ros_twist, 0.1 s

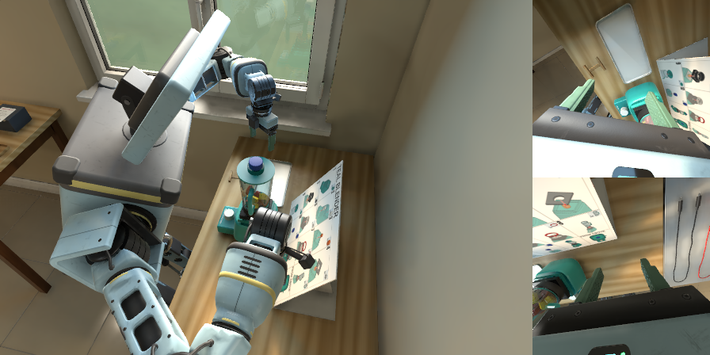R 375 -253 252, 0 0 -100, -24 -97 -1, 66. L 378 253 252, 1 -1 -100, 60 -80 1, 90. Base. Camera 337 -618 1005, 4 68 -74, 100 -5 1

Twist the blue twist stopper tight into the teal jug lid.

finished: true
